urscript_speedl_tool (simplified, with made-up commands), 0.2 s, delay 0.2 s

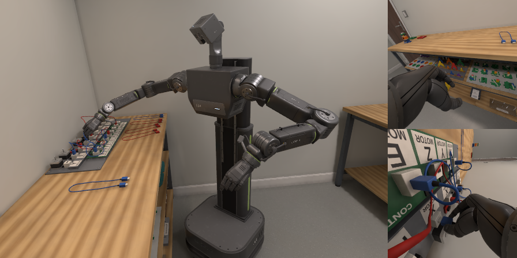R -643 468 1206, -72 69 -8, 9 -2 -100, 7, tips 12 25 105, 13 52 106, 5 37 56, -9 35 49, -18 34 45. L 83 476 679, -36 88 32, 66 -1 75, 17, tips 12 -19 104, 13 -60 105, 5 -36 62, -8 -34 56, -18 -33 50. Base. Camera 526, -2 36 93, 100 6 0

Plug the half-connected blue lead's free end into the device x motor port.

right: speedl(in_tool([0.002, -0.002, 0.002, 0.20, 0.00, 0.20]), a=5)
right: rq_move(255)
right: set_thumb([0.005, 0.014, -0.005])
right: set_index([0.003, -0.013, -0.005])
right: set_middle([0.000, 0.000, 0.000])
right: set_ring([0.001, 0.001, 0.005])
right: set_little([-0.003, 0.000, 0.005])
left: speedl(in_tool([0.000, 0.000, 0.000, 0.00, 0.00, 0.00]), a=5)
left: rq_move(202)
left: set_thumb([0.000, 0.000, 0.000])
left: set_index([0.000, 0.000, 0.000])
left: set_middle([0.000, 0.000, 0.000])
left: set_ring([0.000, 0.000, 0.000])
left: set_little([0.000, 0.000, 0.000])
set_base([0.000, 0.000, 0.00])
